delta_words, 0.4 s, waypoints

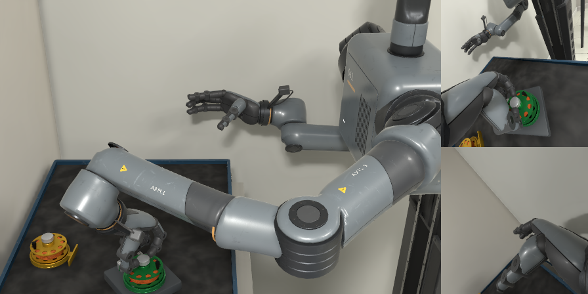R -31 617 1297, -78 6 -63, -63 -21 75, 96, tips 17 -13 122, 29 106 123, 6 107 125, -18 107 121. L -146 720 865, -1 100 0, -46 -1 -89, 12, tips 17 -27 107, 26 -67 109, 6 -44 70, -13 -40 62. Base. Camera 783, 0 48 88, 100 0 0

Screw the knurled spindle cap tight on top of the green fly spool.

R right 0 tipaway 0 L away 1 tipaway 1 ccw 21 open 3t500502501i500499500m500500504r500500504
